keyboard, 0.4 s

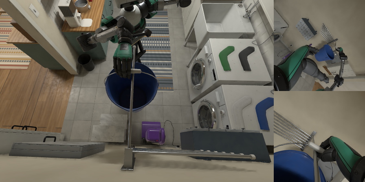R -49 494 267, -2 75 -66, -4 -66 -75, 0, tips 15 43 124, 20 54 125, 4 52 124, -12 49 122, -28 52 109. L 232 421 790, -85 12 -51, -52 -29 80, 96, tips 15 12 123, 21 -106 124, 4 -106 125, -13 -107 122, -28 -104 102. Camera 2107, -2 93 36, 100 2 0

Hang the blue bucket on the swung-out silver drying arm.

R> f3 s1 thumb 0 -5 2 index 0 5 2
